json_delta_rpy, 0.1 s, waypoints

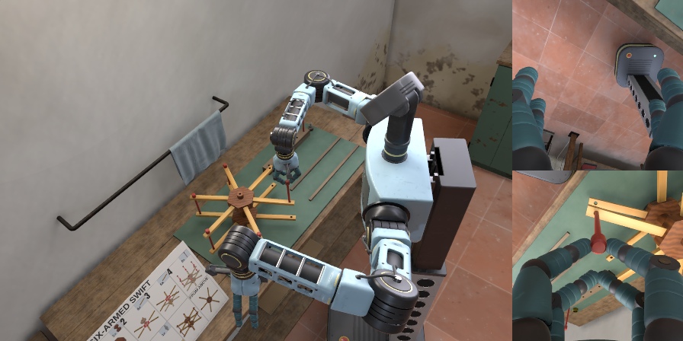R 383 -123 308, 4 -11 -99, 96 28 0, 10, tips 19 -12 130, 19 14 130, -19 6 128, -19 -6 128. L 390 419 482, 0 0 -100, 0 -100 0, 112, tips 19 66 131, 19 -66 131, -19 -66 131, -19 66 131. Base. Camera 199 839 1404, 20 -65 -73, -98 -17 -11

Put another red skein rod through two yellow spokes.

{"right": {"position": {"x": 0.4, "y": -5.6, "z": -78.7}, "rotation": {"roll": 0.1, "pitch": 0.0, "yaw": 0.0}, "grip": 0.00, "thumb": {"thumb_x": 0.0, "thumb_y": 8.4, "thumb_z": -3.5}, "index": {"index_x": 0.0, "index_y": -13.8, "index_z": -5.7}, "middle": {"middle_x": 0.0, "middle_y": -6.8, "middle_z": -3.2}, "ring": {"ring_x": 0.0, "ring_y": 7.2, "ring_z": -3.2}}, "left": {"position": {"x": 0.4, "y": -0.1, "z": -0.1}}, "base": {"forward": -0.1, "left": 0.2, "turn_left": 0.0}}
